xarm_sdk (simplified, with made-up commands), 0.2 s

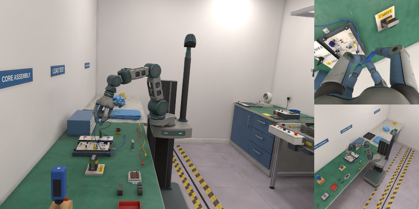R 419 -477 227, 15 -31 -94, 34 -88 34, 3, tips 0 -13 157, 44 0 157, 0 9 157, -32 0 158. Base. Camera 1808 -324 607, -97 14 -18, 13 99 6
arm.set_servo_cartesian([418.8, -476.5, 227.3, 159.9, -1.7, 21.7])
arm.set_gripper_position(15)
arm.move_thumb(0.0, -12.9, 157.1)
arm.move_index(43.9, 0.0, 157.4)
arm.move_middle(0.0, 9.0, 156.7)
arm.move_ring(-32.1, 0.0, 157.6)
base.move(0.0, 0.0, 0.0)

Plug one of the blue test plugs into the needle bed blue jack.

arm.set_servo_cartesian([357.9, -477.1, 206.7, 160.8, 14.3, 31.2])
arm.set_gripper_position(0)
arm.move_thumb(0.0, -9.9, 158.0)
arm.move_index(43.2, 0.0, 158.0)
arm.move_middle(0.0, 3.0, 153.7)
arm.move_ring(-32.0, 0.0, 157.7)
